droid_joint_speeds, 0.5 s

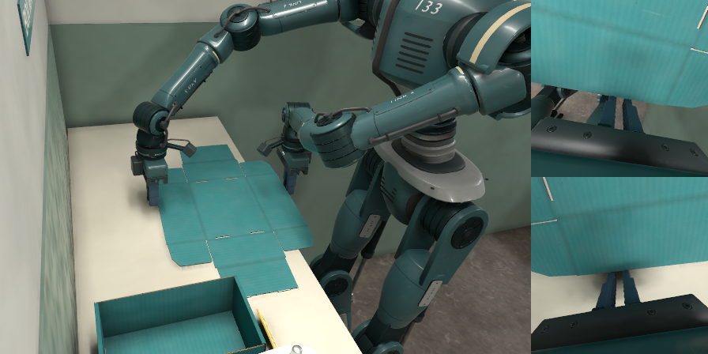R joints 75 17 -116 47 -81 57 29, 574 -188 15, 3 -1 -100, -5 100 -1, 13. L joints 56 -18 -111 75 -119 74 100, 229 -171 3, -1 -1 -100, -7 -100 1, 13. Torso joints 493. Base. Camera 702 771 694, -33 -78 -54, -93 35 8

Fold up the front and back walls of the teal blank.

[-0.12, 0.37, 0.32, 0.20, 0.34, -0.23, -0.10, 0.88, 0.06, 0.02, 0.05, 0.09, 0.03, 0.06, 0.03, 0.88, 0.000, 0.000, 0.000, 0.000]
